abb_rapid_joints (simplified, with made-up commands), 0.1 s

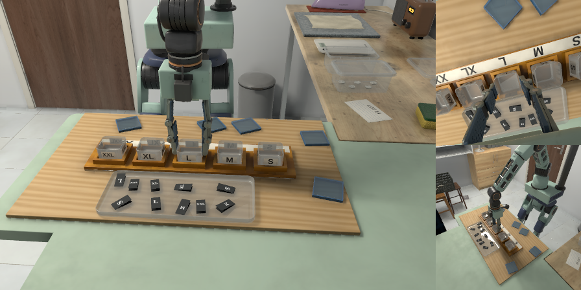R joints -23 44 -22 101 24 40 -8, 533 59 61, 1 0 -100, 7 100 0, 52. Torso joints 394. Base. Camera 1174 122 492, -83 0 -56, 0 100 0
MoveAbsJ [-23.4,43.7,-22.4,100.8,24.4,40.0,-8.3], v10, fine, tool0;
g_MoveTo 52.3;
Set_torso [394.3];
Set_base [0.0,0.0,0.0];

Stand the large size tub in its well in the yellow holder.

g_MoveTo 65.5;
Set_base [-0.2,-0.2,0.0];
